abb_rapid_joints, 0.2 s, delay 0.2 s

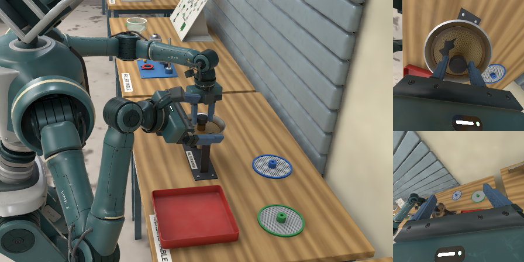R joints 5 49 56 144 -101 89 35, 356 -364 430, 94 20 -29, 9 -93 -35, 110. L joints 80 15 -78 71 -103 96 -34, 541 58 167, 0 0 -100, 100 2 0, 46. Torso joints 404. Base. Camera -26 -1187 941, 35 78 -52, 93 -37 6
T_ROB_R: MoveAbsJ [4.9,49.1,56.1,143.7,-100.7,88.7,34.6], vmax, fine, tool0;
T_ROB_R: g_MoveTo 110.0;
T_ROB_L: MoveAbsJ [79.9,14.9,-77.8,71.1,-102.6,95.6,-34.1], vmax, fine, tool0;
T_ROB_L: g_MoveTo 46.2;
Set_torso [404.2];
Set_base [0.0,0.0,0.0];

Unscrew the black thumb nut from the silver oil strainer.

T_ROB_R: MoveAbsJ [4.9,49.1,56.1,143.7,-100.7,88.7,34.5], vmax, fine, tool0;
T_ROB_L: MoveAbsJ [81.6,15.1,-81.0,70.8,-99.6,93.7,-89.0], vmax, fine, tool0;
